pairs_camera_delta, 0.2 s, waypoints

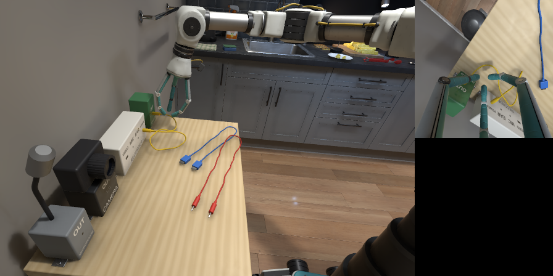R -136 -93 758, -30 77 56, 10 61 -79, 23, tips 0 -18 200, 16 9 199, -15 9 200. Camera 445, 6 -81 -58

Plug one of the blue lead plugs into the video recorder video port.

position x=+31 y=+29 z=-38 rotation rx=+3.9 ry=-11.1 rz=-12.9 thumb thumb_x=+0 thumb_y=-1 thumb_z=+0 index index_x=+0 index_y=+0 index_z=+0 middle middle_x=+0 middle_y=+0 middle_z=+0
